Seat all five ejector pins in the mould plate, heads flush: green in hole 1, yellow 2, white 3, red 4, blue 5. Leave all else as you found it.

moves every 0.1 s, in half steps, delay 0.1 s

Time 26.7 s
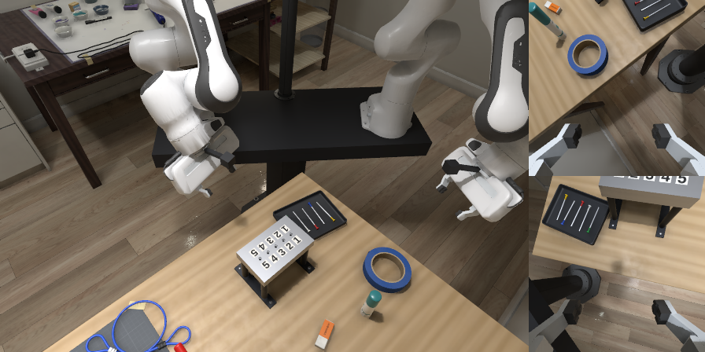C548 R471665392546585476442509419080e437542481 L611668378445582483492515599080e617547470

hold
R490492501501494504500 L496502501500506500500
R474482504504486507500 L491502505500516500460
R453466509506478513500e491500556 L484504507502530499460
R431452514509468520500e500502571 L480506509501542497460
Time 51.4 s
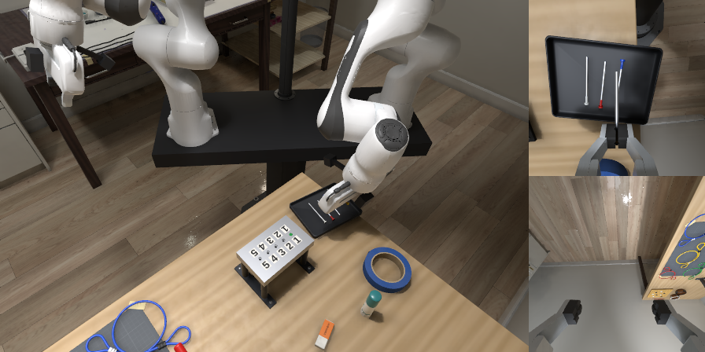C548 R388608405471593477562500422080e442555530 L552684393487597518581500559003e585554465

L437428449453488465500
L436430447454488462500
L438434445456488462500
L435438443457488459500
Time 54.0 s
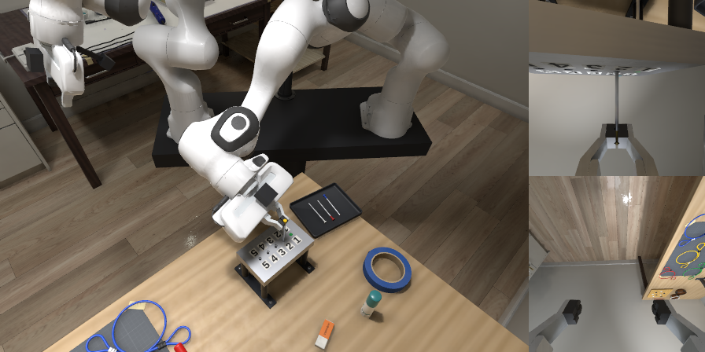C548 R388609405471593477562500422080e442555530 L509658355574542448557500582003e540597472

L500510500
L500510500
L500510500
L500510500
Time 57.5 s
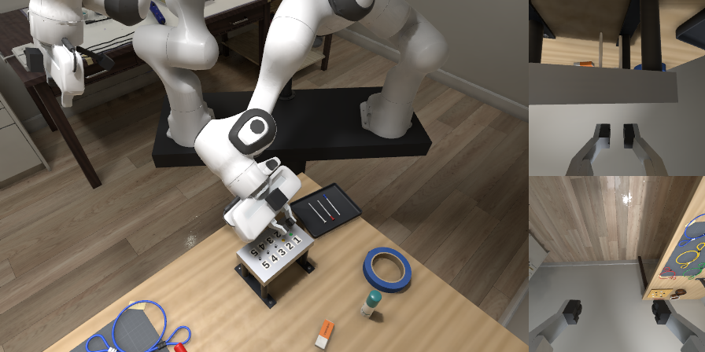C548 R388609405471593477562500422080e442555530 L514666360564559451561500579015e543587475

L547518552540512546500
L546516550542512543500
L546516550543514543500
L548514550545514542500
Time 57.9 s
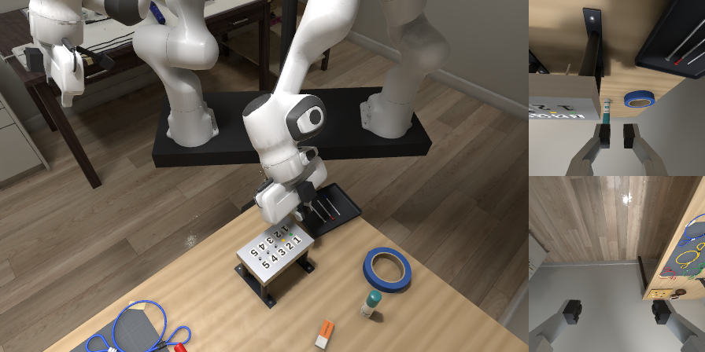C548 R388609405471593477562500422080e442555530 L522669370539584463568500573015e561565474

L548514550545512540500
L543518549546512538500
L543526547548514537500
L535540537550514536500
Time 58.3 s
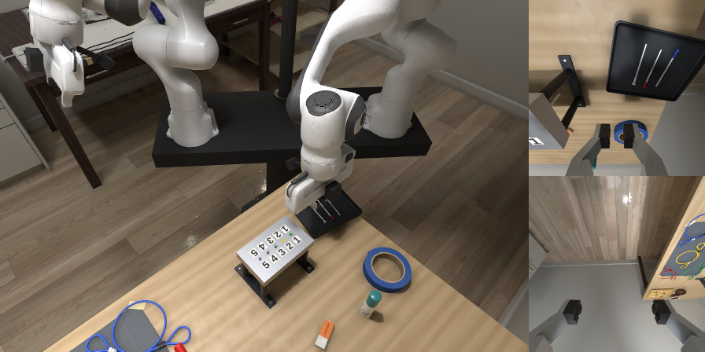C548 R388609405471593477563500422080e442555530 L534673383505600494577500564015e579555469

L521554527551512534500
L509562516549512533500
L502562508543510528500
L501554502532506521500
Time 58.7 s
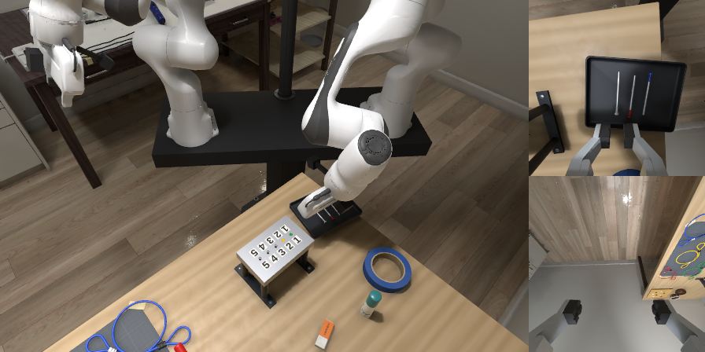C548 R388609405471593477563500422080e442555530 L539684389481593530584500555015e582559458

L498538501516504511500e486534465
L499522498
hold
hold
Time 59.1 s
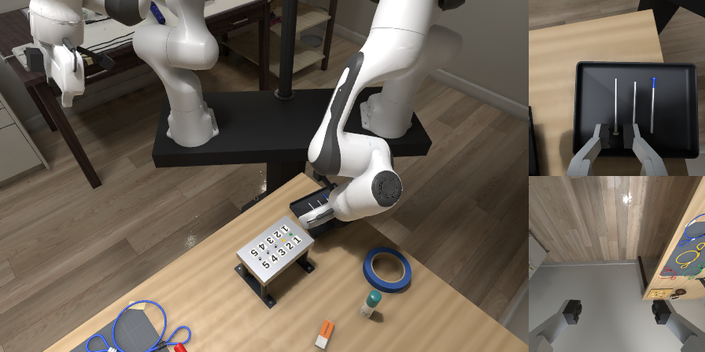C548 R388609405470593477562500422080e442555530 L539693390473586544586500552015e580566450

hold
L501500502502500499500
hold
L500502500
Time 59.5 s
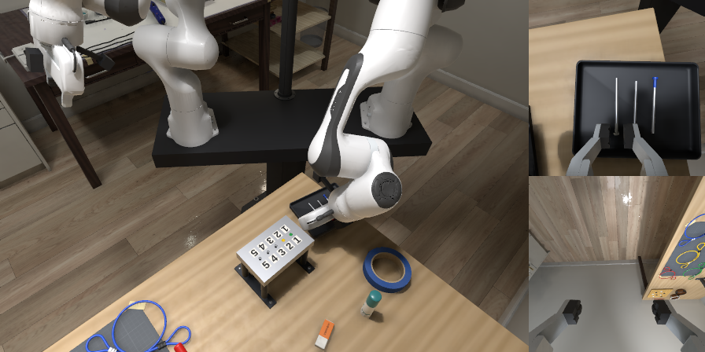C548 R388609405471593477562500422080e442555530 L539693390473586544586500552015e580567450

hold
hold
L499504498
L499508498
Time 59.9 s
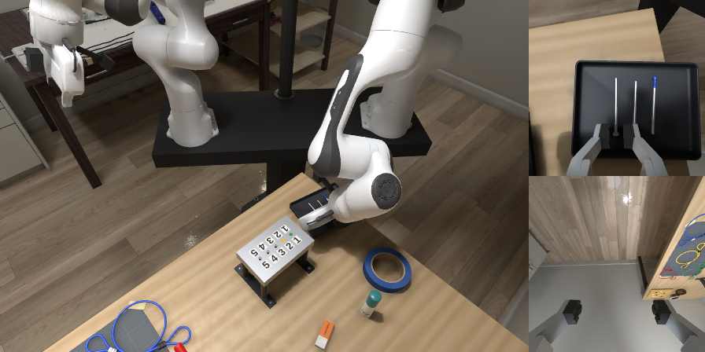C548 R388609405471593477562500422080e442555530 L539693390474586544586500552015e580567450

L499516498
L499520498
L500522500
L500518500499500503500
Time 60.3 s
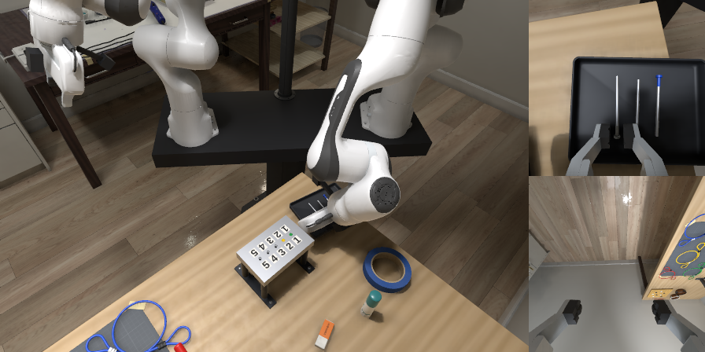C548 R388609405471593477562500422080e442555530 L539696389474586544586500552015e579569448

L499510498
L500508500500500500500
hold
hold
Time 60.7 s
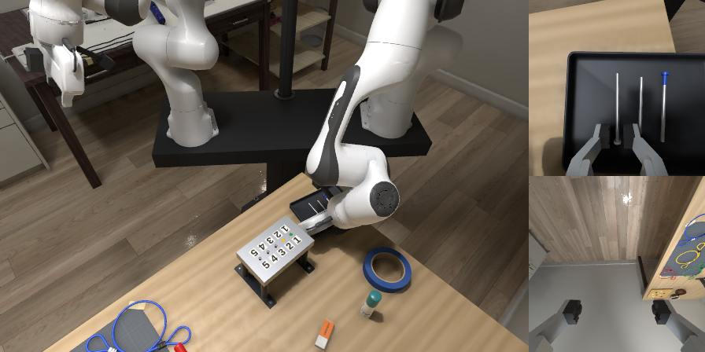C548 R388609405471593477562500422080e442555530 L539699389473586544586501552015e578570447

hold
L500500500500500500486
hold
hold
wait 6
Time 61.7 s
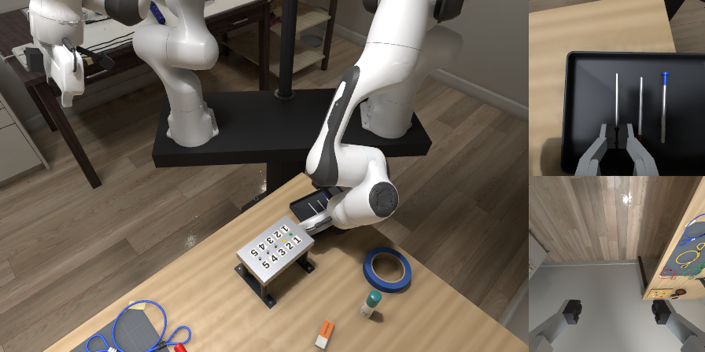C548 R388609405471593477562500422080e442555530 L539699389473586544586500552003e578570447

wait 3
L500486500
L500466500497500499500
L499440498489498493500
L499422496479498486500
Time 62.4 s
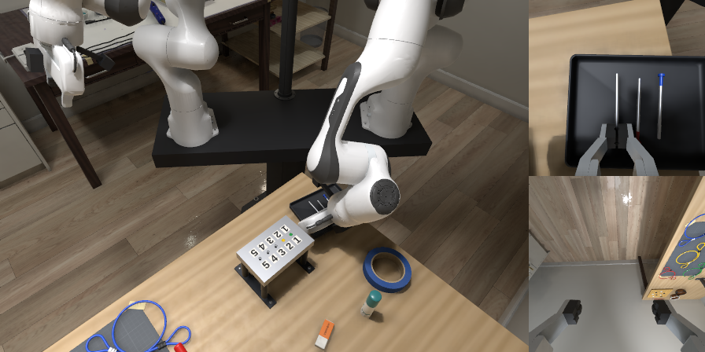C548 R388609405471593477562500422080e442555530 L539697389473586544586500552003e579568448

L495414491466496480500
L489414485457494472500
L477420474451494467500
L465428463451496467500
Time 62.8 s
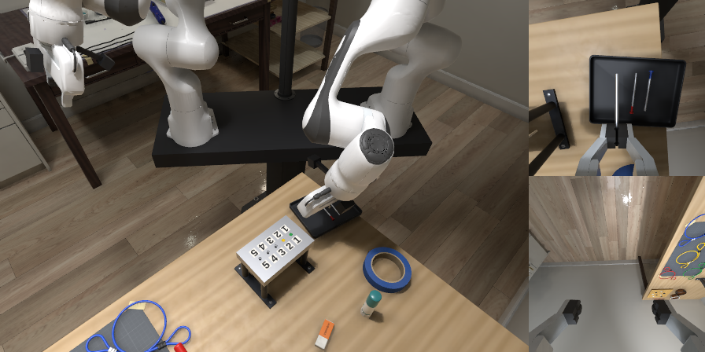C548 R388609405471593477562500422080e442555530 L538680388483595526584501555003e583556463

L455436454451496467500
L448442445451494466500
L443450443451494466500
L443456441451496466500e431532520
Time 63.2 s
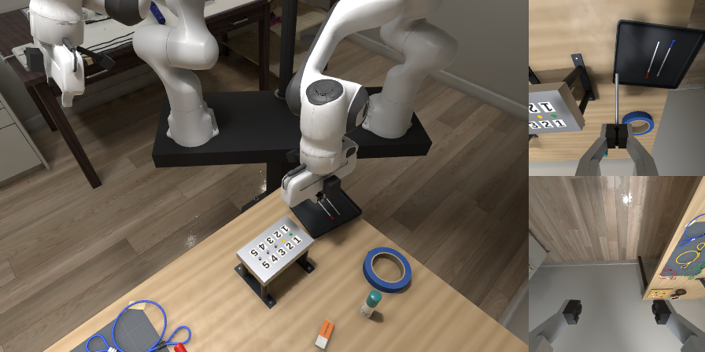C548 R388608405470593477562500422080e442555530 L529663377511599487581499559003e579554471

L440462438451496466500
L435468437450494464500
L436476435452494463500
L435482437454496462500
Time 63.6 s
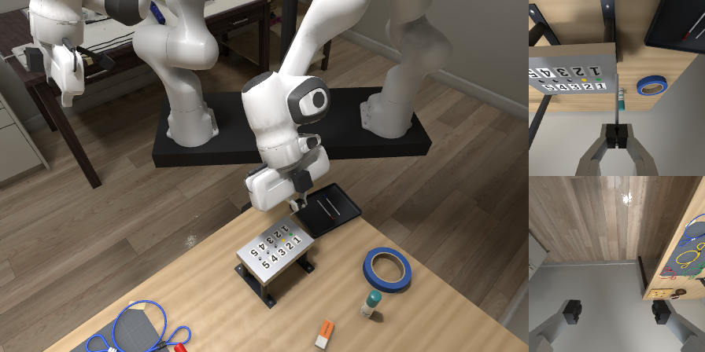C548 R388609405470593477562500422080e443555530 L517655363536582456577500563003e563564473

L445496448460496469500
L459512465469498476500
L479520480483500487500
L493522492
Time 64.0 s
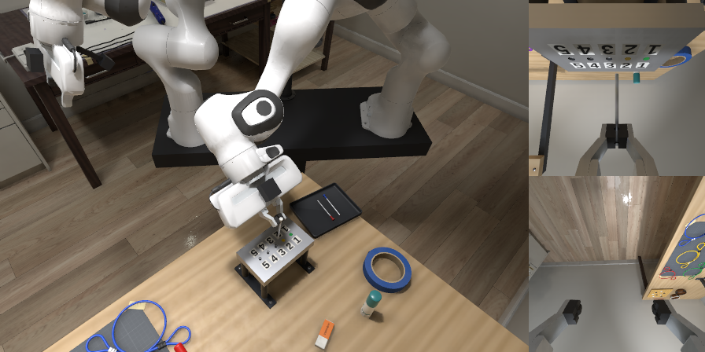C548 R388609405470593477562500422080e443555530 L506653352554557439575500566003e547582472

L501512497
hold
hold
hold
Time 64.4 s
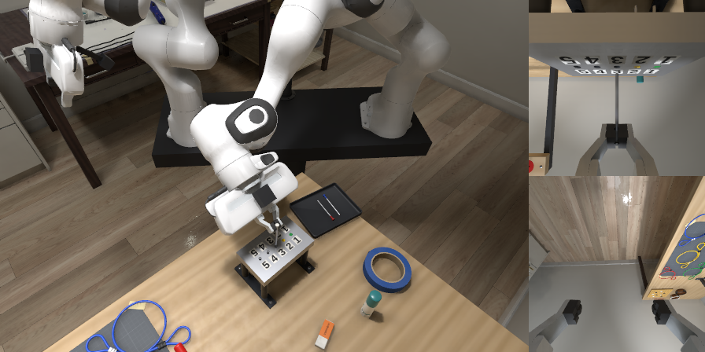C548 R388609405471593477562500422080e442555530 L505656351555555437575500566003e546585471

L500502500
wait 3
L500502500
L500506500497500499500
L500510500
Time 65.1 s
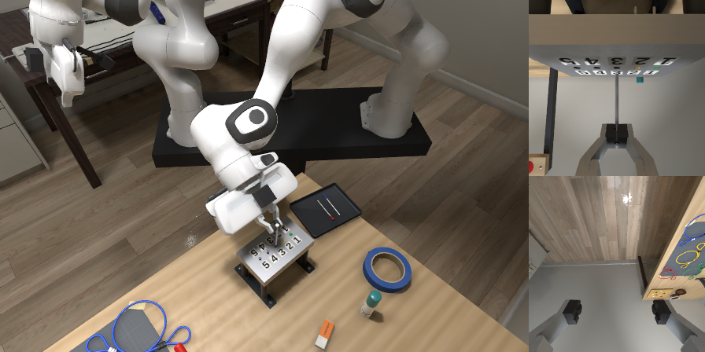C548 R388609405471593477562500422080e442555530 L505656351555555437575500566003e546586471

L498510501
L500510500
L500510500
L500512500
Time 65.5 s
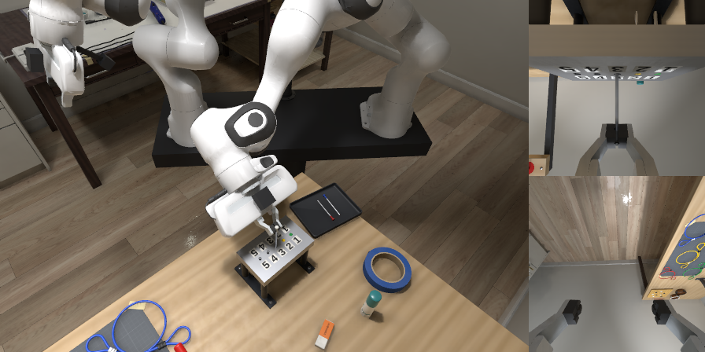C548 R388609405471593477562500422080e442555530 L504658351556554437575500566003e545587471

L500510500
L500510500
L500510500
L500512500
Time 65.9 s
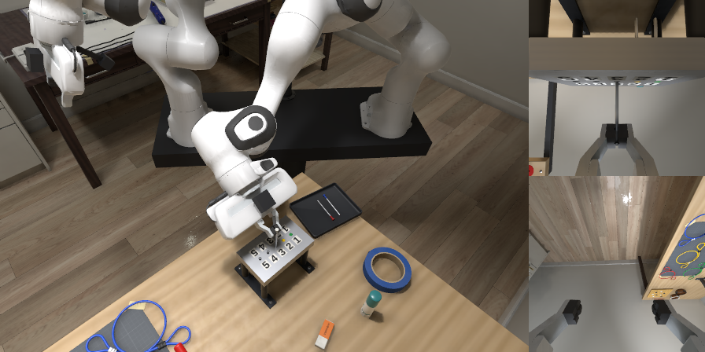C548 R388609405471593477562500422080e442555530 L505661351556554437575500566003e544588471

L500512500
L500512500
L500512500
L500510500
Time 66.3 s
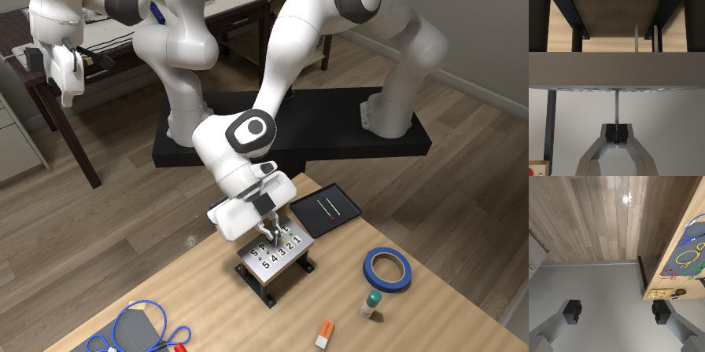C548 R388609405471593477562500422080e442555530 L505663351556554437575500566003e544589471

L500510500
L500510500
L500512500
L500512500
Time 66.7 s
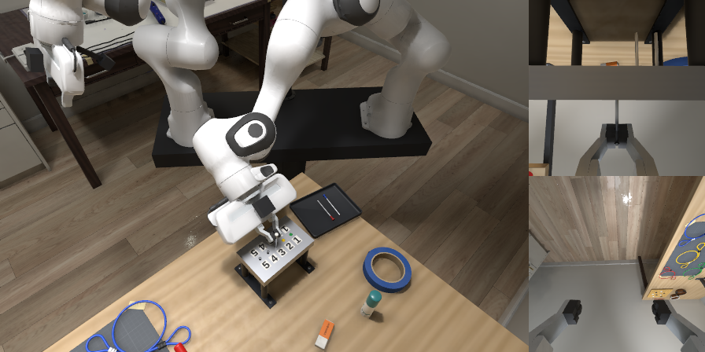C548 R388609405471593477562500422080e442555530 L505666351556554437575500566003e544590470

L500510500
L500510500
L500510500
L500510500
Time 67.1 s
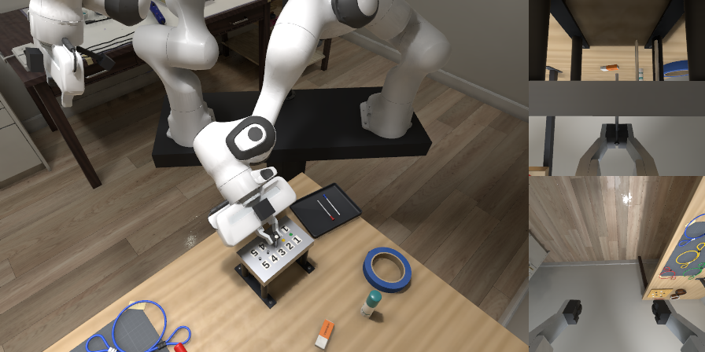C548 R388609405471593477562500422080e442555530 L505668351556554437575500566003e543592470

L500510500
L500508500
hold
hold
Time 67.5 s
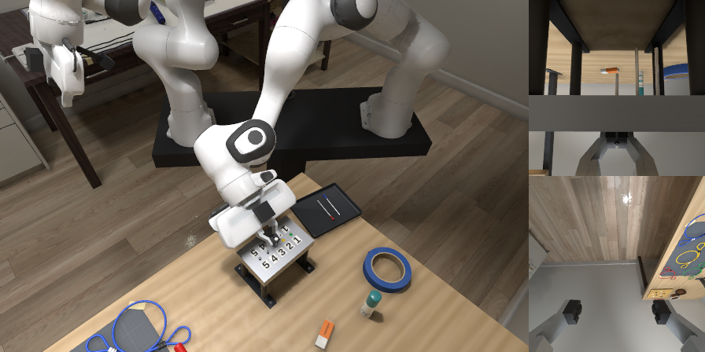C548 R388609405471593477562500422080e442555530 L505670351556554437575500566003e543593470

L500500500500500500512
hold
hold
hold
L500498500
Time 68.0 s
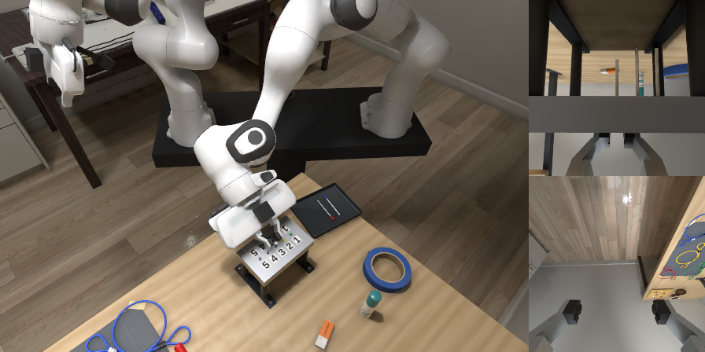C548 R388609405471593477562500422080e442555530 L504670351556554437575500566015e543593470

L503488501
L506476504503502503500
L521472520514504512500
L539480536528504520500
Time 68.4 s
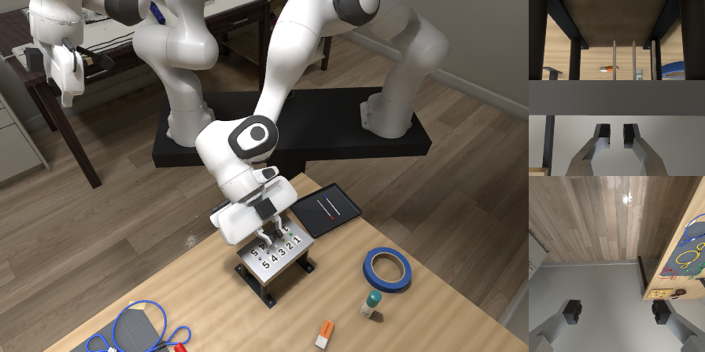C548 R388609405471593477562500422080e442555530 L506667352554556437576500565015e544590470

L556494549537506530500
L564508559545508534500
L567516562547508535500
L565522563549508534500
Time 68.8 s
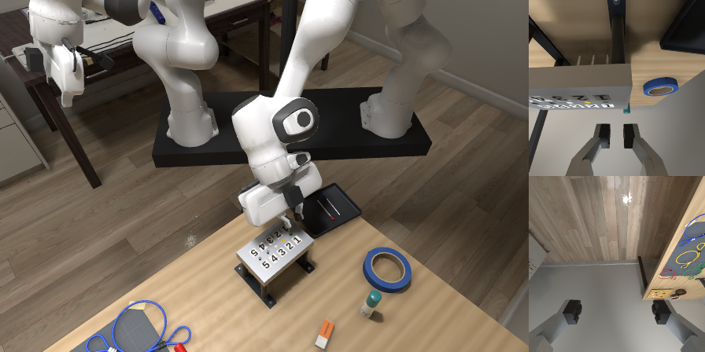C548 R388609405471593477562500422080e442555530 L518666364535582454580500561015e557570471

L564528561549508534500
L562532560551508534500
L559540559552508531500
L559544557552508531500
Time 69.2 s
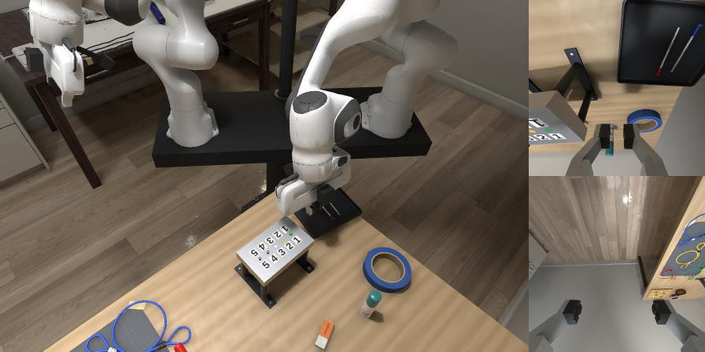C548 R388609405471593477563500422080e442555530 L531673377510598485584500555015e576557467

L556548555552508531500
L553552552552508529500
L538558540546506525500
L523560526538504521500
